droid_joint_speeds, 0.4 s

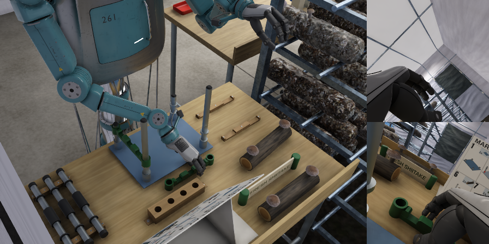R joints 22 -3 -53 56 -29 -36 79, 464 42 20, 17 24 -96, 99 0 17, 38, tips 15 20 124, 24 73 125, 6 74 126. L joints 16 29 -9 133 -3 -54 32, 525 255 481, 82 0 -57, -57 0 -82, 33, tips 15 -23 124, 24 -71 126, 7 -70 125. Torso joints 457. Base. Camera 1066 -538 1066, -54 46 -70, 62 78 3

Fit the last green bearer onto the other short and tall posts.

[0.02, 0.03, -0.06, 0.01, 0.02, -0.02, 0.05, 0.74, 0.000, 0.014, 0.000, 0.000, -0.018, 0.000, 0.000, -0.017, 0.000, 0.00, 0.00, 0.00, 0.00, 0.00, 0.00, 0.00, 0.66, 0.000, 0.000, 0.000, 0.000, 0.000, 0.000, 0.000, 0.000, 0.000, 0.000, 0.000, 0.000, 0.000]
